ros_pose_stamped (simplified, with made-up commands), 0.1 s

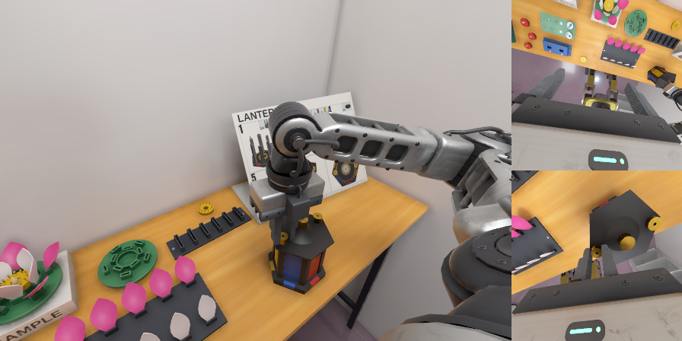R 313 -286 141, 0 0 -100, -28 -96 0, 19. L 400 140 469, 0 0 -100, 0 -100 0, 110. Base. Camera 109 -56 483, 65 -52 -55, -63 -78 0
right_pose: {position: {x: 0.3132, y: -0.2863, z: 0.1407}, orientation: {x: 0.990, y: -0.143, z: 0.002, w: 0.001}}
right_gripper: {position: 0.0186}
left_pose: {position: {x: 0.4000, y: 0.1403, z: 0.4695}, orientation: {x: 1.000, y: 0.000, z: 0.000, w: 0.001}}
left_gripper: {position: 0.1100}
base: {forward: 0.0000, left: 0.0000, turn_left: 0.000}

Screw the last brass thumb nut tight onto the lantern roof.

right_pose: {position: {x: 0.3132, y: -0.2861, z: 0.1381}, orientation: {x: 0.990, y: -0.142, z: 0.002, w: 0.001}}
right_gripper: {position: 0.0000}
left_pose: {position: {x: 0.4001, y: 0.1402, z: 0.4694}, orientation: {x: 1.000, y: 0.000, z: 0.000, w: 0.001}}
base: {forward: -0.0001, left: 0.0000, turn_left: 0.000}
